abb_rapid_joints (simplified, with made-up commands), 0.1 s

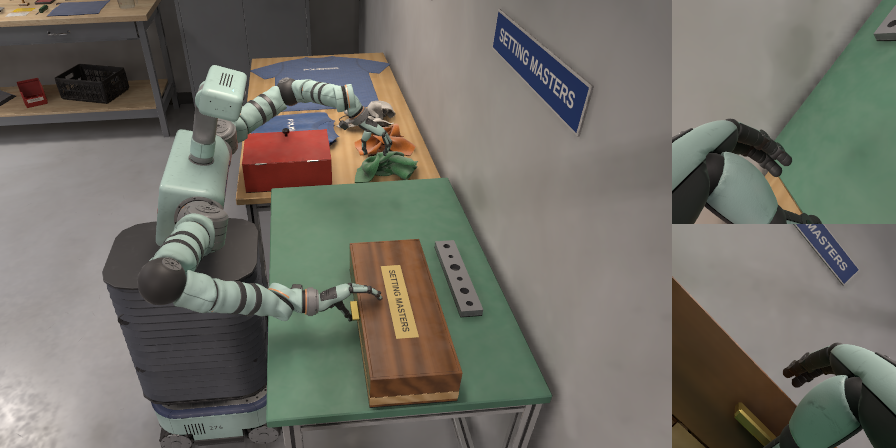R joints 90 124 -111 136 -35 -49 154, 486 -422 931, 74 -1 -67, 67 -1 74, 81, tips 13 -10 103, 18 88 104, 3 88 105. L joints 101 69 -62 102 102 -92 77, 603 174 1009, 0 0 -100, -99 16 0, 48, tips 13 -9 104, 18 -70 105, 3 -70 105. Torso joints 143. Base. Camera 355 -1307 1847, 6 80 -60, 100 -9 -2
T_ROB_R: MoveAbsJ [90.2,123.9,-110.7,135.7,-34.8,-48.6,154.2], v10, fine, tool0;
T_ROB_R: g_MoveTo 80.6;
T_ROB_R: Set_thumb [12.6,-9.9,103.4];
T_ROB_R: Set_index [18.0,87.8,104.4];
T_ROB_R: Set_middle [3.2,88.5,105.3];
T_ROB_L: MoveAbsJ [101.4,68.5,-61.7,102.3,102.3,-92.1,77.4], v10, fine, tool0;
T_ROB_L: g_MoveTo 48.3;
T_ROB_L: Set_thumb [12.6,-9.1,104.4];
T_ROB_L: Set_index [18.0,-70.1,105.2];
T_ROB_L: Set_middle [3.2,-70.0,105.2];
Set_torso [143.4];
Set_base [0.0,0.0,0.0];

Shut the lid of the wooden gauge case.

T_ROB_R: MoveAbsJ [89.7,125.5,-111.1,137.1,-36.1,-48.8,154.7], v80, fine, tool0;
T_ROB_R: g_MoveTo 80.2;
T_ROB_R: Set_thumb [12.8,-10.7,103.3];
T_ROB_R: Set_index [17.9,88.3,104.2];
T_ROB_R: Set_middle [3.3,89.0,105.1];
T_ROB_L: MoveAbsJ [101.8,68.6,-61.6,102.2,102.8,-92.4,77.5], v20, fine, tool0;
T_ROB_L: g_MoveTo 77.7;
T_ROB_L: Set_thumb [12.6,7.1,103.9];
T_ROB_L: Set_index [18.0,-86.8,104.7];
T_ROB_L: Set_middle [3.2,-87.2,105.2];
Set_base [0.1,0.0,0.0];
